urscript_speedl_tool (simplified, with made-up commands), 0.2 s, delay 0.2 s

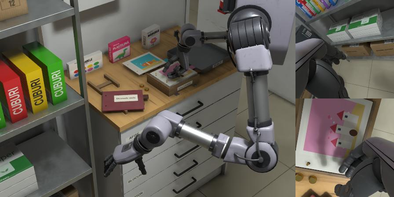R 91 1133 1749, -76 61 -23, 59 79 15, 22, tips 15 28 124, 22 65 125, 5 66 125, -11 40 66, -27 38 59. L -74 1059 1041, 0 100 0, 98 0 -19, 96, tips 15 12 123, 26 -105 124, 5 -106 125, -16 -106 122, -40 -102 103. Base. Camera 1239, 0 59 81, 100 0 0

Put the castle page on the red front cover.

right: speedl(in_tool([0.089, 0.105, -0.178, 0.24, -0.36, -0.24]), a=5)
right: rq_move(197)
right: set_thumb([0.000, 0.000, 0.000])
right: set_index([0.000, 0.000, 0.000])
right: set_middle([0.000, 0.000, 0.000])
right: set_ring([0.000, 0.000, 0.000])
right: set_little([0.000, 0.000, 0.000])
left: speedl(in_tool([0.000, 0.000, 0.000, 0.00, 0.00, 0.00]), a=5)
left: rq_move(0)
left: set_thumb([0.000, 0.000, 0.000])
left: set_index([0.000, 0.000, 0.000])
left: set_middle([0.000, 0.000, 0.000])
left: set_ring([0.000, 0.000, 0.000])
left: set_little([0.000, 0.000, 0.000])
set_base([0.000, 0.000, 0.00])
